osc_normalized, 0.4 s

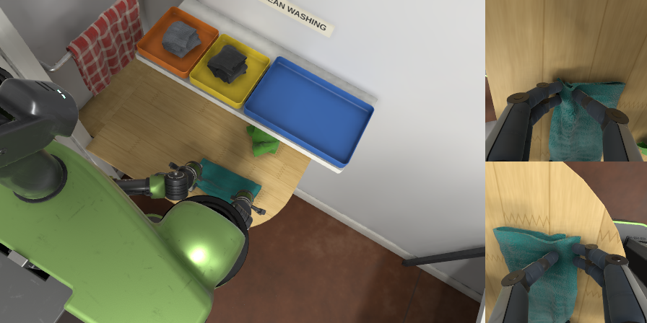R 354 -224 21, 14 2 -99, -98 -17 -14, 20, tips 0 -21 146, 12 17 146, -12 17 146. L 348 -20 21, 14 0 -99, 99 3 14, 15, tips 0 18 145, 12 -14 146, -12 -13 146. Base. Camera 15 -260 1284, 37 9 -93, 50 -86 11

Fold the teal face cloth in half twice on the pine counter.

[-0.066, 0.001, -0.003, 0.000, 0.000, 0.000, 0.67, 0.000, 0.000, 0.000, 0.000, 0.000, 0.000, 0.000, 0.000, 0.000, -0.058, -0.002, 0.004, 0.000, 0.000, 0.000, 0.77, 0.000, 0.000, 0.000, 0.000, 0.000, 0.000, 0.000, 0.000, 0.000, 0.000, 0.000, 0.000]
